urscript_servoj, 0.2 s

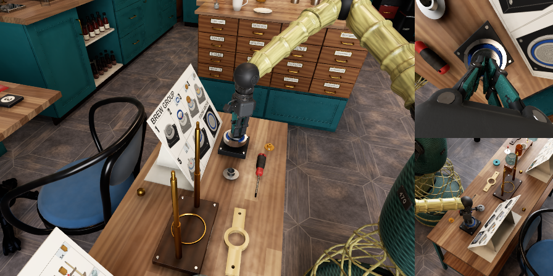R joints 134 59 35 120 101 66 18, 620 -353 86, 1 0 -100, 50 -87 1, 9. Torso joints 499. Camera 613 496 718, 12 -77 -63, -98 -17 3
servoj([2.3359, 1.0384, 0.6074, 2.0975, 1.7553, 1.1598, 0.3206])
rq_move(234)
set_torso([0.499])

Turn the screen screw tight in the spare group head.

servoj([2.3361, 1.0394, 0.6070, 2.0970, 1.7556, 1.1596, 0.2931])
rq_move(254)
